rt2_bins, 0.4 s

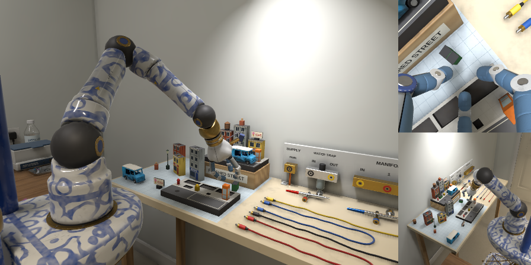R 537 -127 887, 48 -11 -87, -83 -39 -40, 35, tips 0 -26 147, 22 13 146, -22 13 147. Base. Camera -205 -575 1206, 77 61 -19, 62 -78 1

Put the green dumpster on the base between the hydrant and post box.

0 147 128 119 175 97 123 192 128 128 128 128 128 128 128 128 128 128 128 128
